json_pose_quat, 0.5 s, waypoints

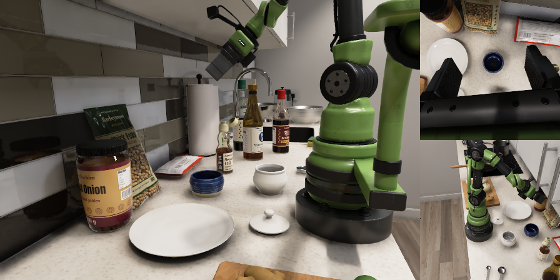R 289 -82 315, 70 18 -69, 32 -95 7, 94. Camera 64 587 286, 34 -92 -20, -94 -33 -4
{"arm": {"position": [0.289, -0.082, 0.315], "rotation": [0.032, -0.905, -0.161, -0.393], "gripper": 0.094}}

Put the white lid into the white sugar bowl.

{"arm": {"position": [0.289, -0.065, 0.298], "rotation": [0.052, -0.898, -0.211, -0.382]}}
